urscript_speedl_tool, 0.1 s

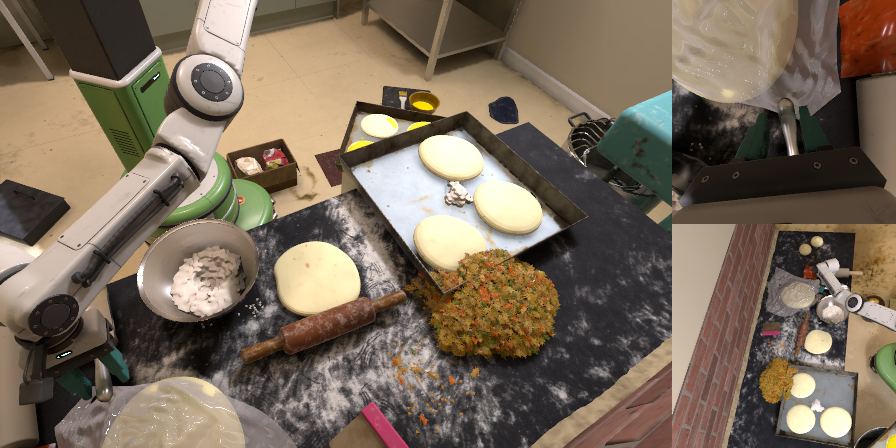R -330 617 148, 13 96 -23, -87 0 -49, 42. Camera 653, 3 80 59, 100 -4 0

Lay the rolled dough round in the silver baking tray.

speedl(in_tool([0.043, -0.067, -0.182, 0.00, 0.28, 0.00]), a=5)
rq_move(140)
